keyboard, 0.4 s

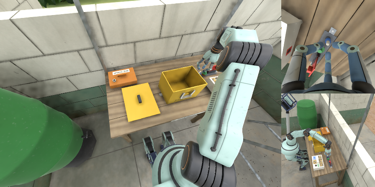R 491 521 567, 0 100 0, -27 0 96, 28, tips 0 -22 147, 19 11 146, -19 11 146. Base. Camera 602, 0 84 54, 100 0 0

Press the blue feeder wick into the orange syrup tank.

> d1 f29 x1 thumb 0 3 0 index -2 -1 0 middle 2 -1 0
